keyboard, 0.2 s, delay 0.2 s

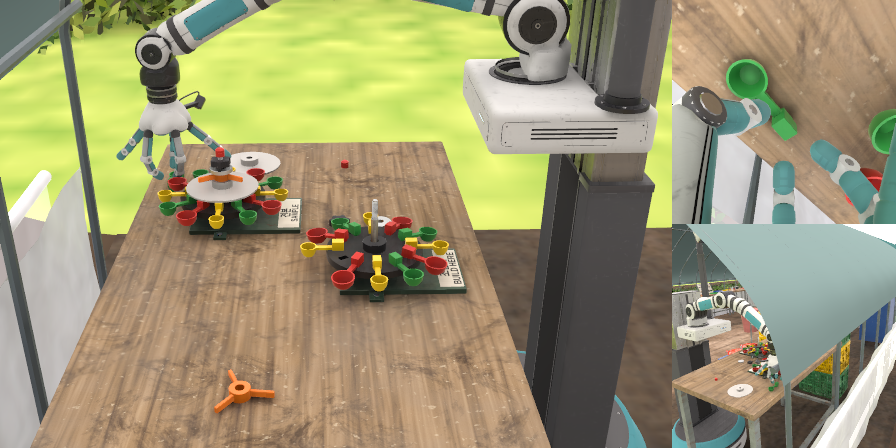R -348 672 1564, 1 100 0, -3 0 -100, 43, tips 0 -30 146, 113 -37 129, 17 24 147, -17 24 146, -112 -36 130. Base. Camera 722, 0 46 89, 100 1 0

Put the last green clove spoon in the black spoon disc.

> f1
